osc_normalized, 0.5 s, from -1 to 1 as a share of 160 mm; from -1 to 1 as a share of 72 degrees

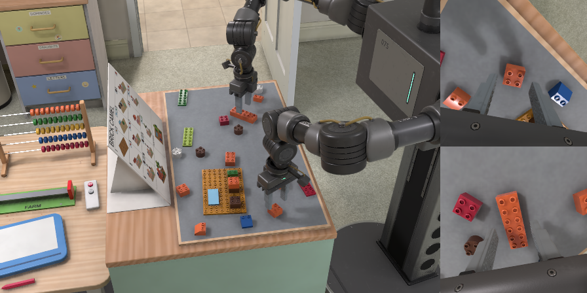R 413 -412 862, 0 0 -100, -80 -60 0, 48. L 495 52 864, 0 0 -100, 96 29 0, 48. Base. Camera 1001 1051 2035, -24 -72 -65, -94 34 -2

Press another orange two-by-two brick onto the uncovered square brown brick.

[0.000, 0.000, 0.000, 0.000, 0.000, 0.000, 0.13, 0.004, -0.003, -0.201, 0.000, 0.000, 0.000, 0.13, 0.000, 0.000, 0.000]
